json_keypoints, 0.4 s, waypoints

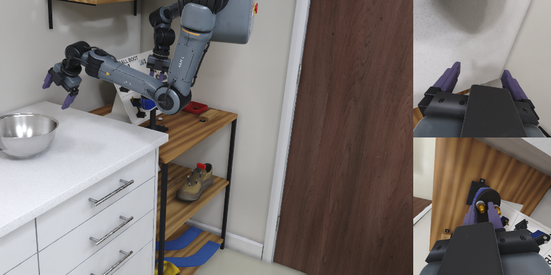R 300 -271 217, 15 9 -99, 97 18 16, 27. L 574 61 243, 52 -22 -83, 78 -27 56, 94. Base. Camera -171 1634 787, 11 -92 -37, -99 -15 7
{"right": {"points": [282.2, -281.2, 335.5, 276.8, -275.0, 213.5, 322.7, -266.7, 221.0]}, "left": {"points": [512.3, 87.6, 341.8, 618.9, 45.5, 274.5, 529.8, 76.8, 210.5]}, "base": [0.0, 0.0, 0.000]}

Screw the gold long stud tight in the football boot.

{"right": {"points": [287.4, -277.1, 333.8, 287.5, -290.6, 212.3, 310.7, -249.7, 216.9]}, "left": {"points": [512.6, 87.5, 342.1, 619.1, 45.6, 274.7, 529.8, 76.4, 210.9]}, "base": [-0.4, 0.2, 0.000]}
